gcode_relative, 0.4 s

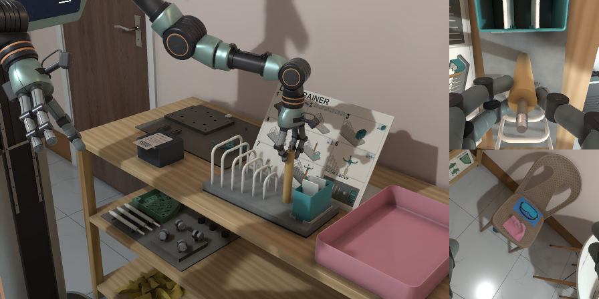R 504 -285 1231, 65 -9 -75, 41 -79 45, 126, tips 0 -75 146, 12 74 147, -12 74 147. L 587 398 957, 0 0 -100, -18 -98 0, 15, tips 0 17 145, 12 -18 146, -12 -12 146. Base. Camera 1174 -803 1606, -50 75 -43, 83 56 1

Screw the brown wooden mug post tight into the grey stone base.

T1 G91 G1 X0.0 Y0.3 Z0.1
T2 G91 G1 X0.2 Y0.2 Z-0.3 A0.1 B0.1 C-46.0 S0.1
T2 M100 (thumb) 0.0 -2.3 -1.0
T2 M100 (index) 0.0 2.0 0.0
T2 M100 (middle) 0.0 1.9 -1.0
